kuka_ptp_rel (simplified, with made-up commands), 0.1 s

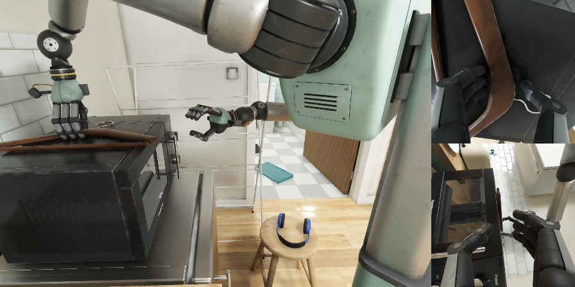R joints 22 31 -46 109 -32 19 38, 443 111 1125, 6 99 10, 0 -10 100, 35, tips 0 -27 145, 23 26 147, 0 25 147, -23 25 147. L joints 118 31 -139 62 -72 37 -101, 650 389 1138, -1 0 -100, 80 -60 -1, 64, tips 0 42 145, 23 -40 147, 0 -40 147, -23 -40 147. Torso joints 849. Camera -104 548 1338, 67 -64 -38, -71 -71 -4

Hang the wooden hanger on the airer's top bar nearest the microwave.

R: GRIP(35.3)
L: GRIP(54.8)
L: SET_thumb({thumb_x 0.0, thumb_y -1.0, thumb_z 0.0})
L: SET_index({index_x 0.0, index_y 1.0, index_z 0.0})
L: SET_middle({middle_x 0.0, middle_y 1.1, middle_z 0.0})
L: SET_ring({ring_x 0.0, ring_y 1.0, ring_z 0.0})
